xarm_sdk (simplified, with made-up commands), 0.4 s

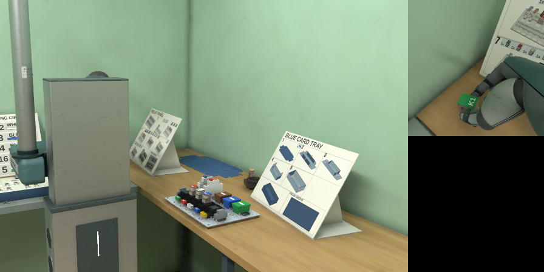R 724 -372 34, 60 22 -77, 28 -96 -5, 8, tips 16 30 125, 16 63 126, 6 43 74. Base. Camera -1361 367 556, 83 -52 -19, -53 -85 2
arm.set_servo_cartesian([724.3, -371.7, 34.1, -176.1, -39.2, 13.8])
arm.set_gripper_position(74)
arm.move_thumb(15.5, 29.6, 124.7)
arm.move_index(15.6, 62.5, 125.6)
arm.move_middle(5.8, 43.4, 73.6)
base.move(0.0, 0.0, 0.0)

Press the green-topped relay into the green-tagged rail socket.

arm.set_servo_cartesian([723.2, -371.8, 30.7, -176.1, -44.8, 10.7])
arm.set_gripper_position(0)
arm.move_thumb(15.6, 32.8, 123.6)
arm.move_index(15.7, 58.0, 124.9)
arm.move_middle(5.8, 43.3, 71.3)
